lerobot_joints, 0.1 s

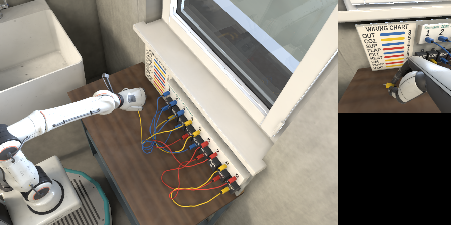R joints -10 -5 120 6 17 35, 643 170 53, 25 55 -80, 91 -42 0, 1, tips 23 51 175, 23 81 176, 9 64 89, -15 60 80, -31 59 73. Torso joints 179. Base. Camera 226 -631 1248, 35 43 -83, 83 -56 7
{"j1.pos": -10.2, "j2.pos": -5.3, "j3.pos": 120.0, "j4.pos": 6.2, "j5.pos": 17.5, "j6.pos": 34.6, "grip.pos": 1, "thumb_x.pos": 23.4, "thumb_y.pos": 50.7, "thumb_z.pos": 175.2, "index_x.pos": 23.5, "index_y.pos": 81.2, "index_z.pos": 176.3, "middle_x.pos": 9.2, "middle_y.pos": 64.3, "middle_z.pos": 89.2, "ring_x.pos": -14.6, "ring_y.pos": 60.4, "ring_z.pos": 79.7, "little_x.pos": -31.0, "little_y.pos": 59.3, "little_z.pos": 72.7, "t1.pos": 178.6, "forward.pos": 0.0, "left.pos": 0.0, "turn_left.pos": 0.0}

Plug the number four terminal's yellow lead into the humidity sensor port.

{"j1.pos": -11.2, "j2.pos": -8.4, "j3.pos": 118.7, "j4.pos": -13.6, "j5.pos": 22.5, "j6.pos": 55.3, "grip.pos": 0, "thumb_x.pos": 23.7, "thumb_y.pos": 66.8, "thumb_z.pos": 169.7, "index_x.pos": 25.9, "index_y.pos": 65.5, "index_z.pos": 170.6, "middle_x.pos": 9.1, "middle_y.pos": 63.6, "middle_z.pos": 89.5, "ring_x.pos": -14.9, "ring_y.pos": 60.8, "ring_z.pos": 79.1, "little_x.pos": -30.2, "little_y.pos": 59.0, "little_z.pos": 73.2, "t1.pos": 178.7, "forward.pos": -0.2, "left.pos": 0.0, "turn_left.pos": 0.0}
